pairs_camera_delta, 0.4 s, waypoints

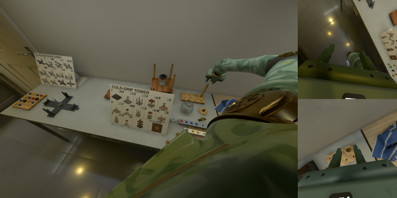R 480 -138 775, 20 27 94, 89 34 -29, 37. L -497 176 99, -22 38 90, 81 -44 39, 78. Base. Head -36 49. Camera 692, 0 -66 -75

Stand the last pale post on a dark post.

R: position x=+0 y=+42 z=+51 | L: position x=+0 y=+0 z=+0 | base forward=+0 left=+0 turn_left=+0.0
